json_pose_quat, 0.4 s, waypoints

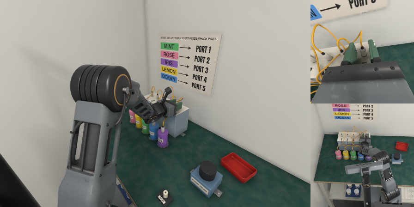R 583 229 182, 99 0 -11, 0 -100 0, 33. Base. Camera 94 -205 530, 55 69 -47, 78 -63 -2
{"arm": {"position": [0.583, 0.229, 0.182], "rotation": [0.002, -0.744, -0.002, -0.669], "gripper": 0.033}, "base": [0.000, 0.000, 0.000]}

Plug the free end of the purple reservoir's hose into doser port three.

{"arm": {"position": [0.587, 0.229, 0.179], "rotation": [0.003, -0.739, -0.003, -0.673], "gripper": 0.000}, "base": [0.000, 0.000, 0.001]}
